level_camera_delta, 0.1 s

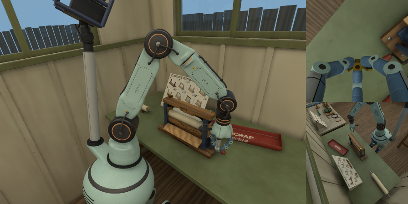R 263 583 623, -1 100 2, 53 -1 85, 13, tips 0 -13 146, 13 8 146, -13 9 146. Base. Camera 740, -4 45 89, 100 8 0

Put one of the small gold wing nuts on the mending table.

R499545475500521500487t500510495i486494493m515492492 B500500500
